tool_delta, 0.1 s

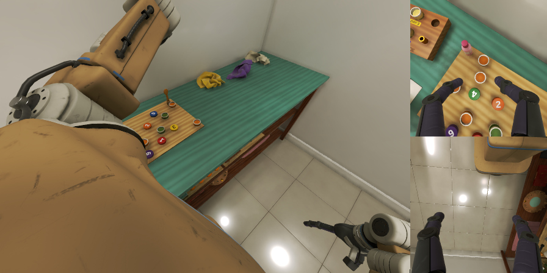R 424 622 34, 0 100 0, -67 0 74, 126, tips 0 -74 146, 0 74 147. L -408 453 496, -42 91 9, 21 0 98, 60, tips 0 39 146, 0 -38 146. Base. Head 48 51. Camera 598, 0 78 63, 100 0 0

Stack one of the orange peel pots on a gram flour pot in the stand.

R500500500 L475546483494501512501t500500500i500500500 B500500500 E500500
